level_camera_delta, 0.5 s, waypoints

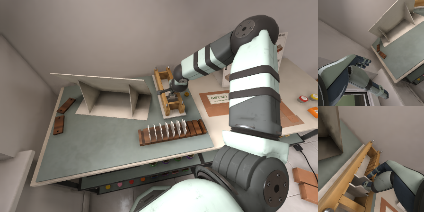R 71 563 513, 2 100 6, -4 -6 100, 6, tips 13 26 105, 13 52 105, 6 37 62, -8 34 56. L -467 321 38, 0 100 -1, 29 -1 -96, 81, tips 13 10 103, 18 -89 104, 3 -89 105, -11 -90 102. Base. Head -31 53. Camera 672, 0 80 60, 100 0 0

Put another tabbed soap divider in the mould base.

R507466476499517500499t500500500i500500500m500500500r500500500 L500500500 B500500500 E500500
